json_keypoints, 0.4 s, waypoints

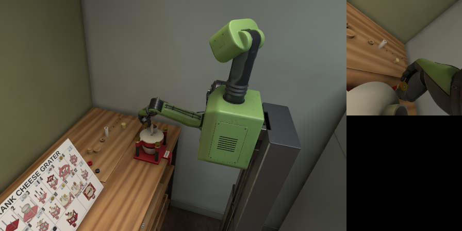R 450 -406 999, -11 -23 -97, 83 -56 3, 26, tips 14 27 124, 24 67 125, 7 67 125, -10 40 66. Base. Camera 125 710 1849, 13 -82 -56, -97 -21 9
{"arm": {"points": [463.3, -378.9, 1115.4, 430.6, -393.8, 998.6, 468.5, -419.1, 1000.2], "thumb": [14.4, 26.6, 124.2], "index": [23.8, 67.0, 125.2], "middle": [6.6, 67.3, 125.4], "ring": [-9.9, 40.2, 66.3]}, "base": [0.0, 0.0, 0.000]}

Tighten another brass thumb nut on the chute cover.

{"arm": {"points": [461.7, -386.6, 1116.5, 432.8, -394.5, 998.3, 465.7, -422.1, 1000.0], "thumb": [14.6, 28.1, 124.1], "index": [23.8, 61.7, 125.2], "middle": [6.4, 66.5, 125.1], "ring": [-9.9, 40.2, 66.4]}}
